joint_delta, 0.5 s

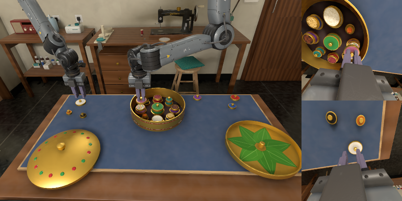R joints -47 60 -30 113 -12 -42 72, 48 -344 66, 0 0 -100, -1 -100 0, 28. L joints 3 14 -70 99 -66 -81 136, 118 -15 100, 0 0 -100, 0 -100 0, 11. Torso joints 622. Base. Camera 793 72 596, -80 -5 -60, -4 100 -3

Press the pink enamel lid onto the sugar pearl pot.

R493514509489496521508500 L509491488488514505497489 B500500500
